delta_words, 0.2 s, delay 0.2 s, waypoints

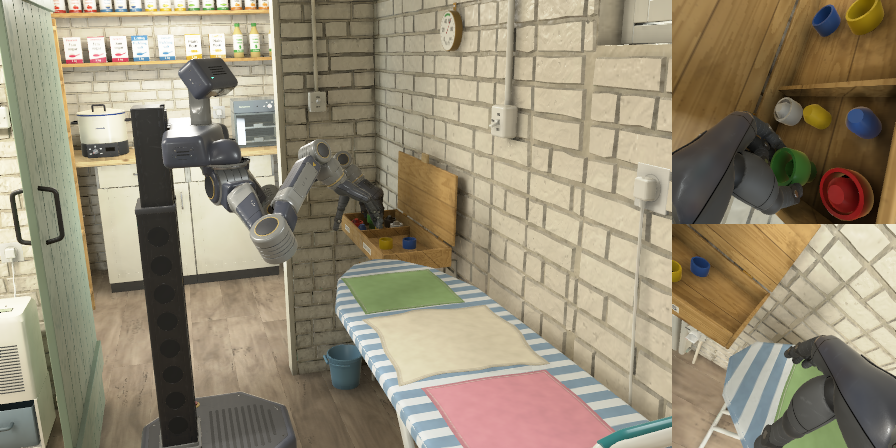R 42 473 1718, 0 100 0, 97 0 23, 96, tips 15 -12 123, 21 106 124, 4 106 125, -13 107 122, -28 104 102. L 120 604 2309, 8 98 16, -89 0 45, 26, tips 15 -19 124, 15 -74 125, 7 -45 63, -10 -42 56, -22 -42 51. Base. Camera 651, -1 26 96, 100 3 0

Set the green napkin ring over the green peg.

R right 0 tipaway 0 L down 10 tipaway 0 close 15t501488498i501512498m500500500r500500500l500500500 B500500500
